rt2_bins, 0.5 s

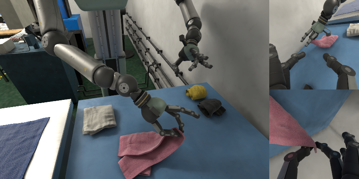R 653 196 971, 53 65 -55, -33 75 58, 0, tips 0 -9 145, 23 78 145, 0 8 148, -23 78 145. L 429 310 1070, 78 -55 -31, -62 -57 -54, 45, tips 0 33 145, 23 -99 133, 0 -30 147, -23 -98 133. Base. Camera 904 4 1378, -77 14 -62, 19 98 -2

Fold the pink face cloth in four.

0 154 118 122 154 161 87 255 128 128 128 128 128 128 128 128 128 128 128 128 128 128 128 128 128 128 164 128 128 128 128 128 128 128 128 128 128 128 128 128 128 128
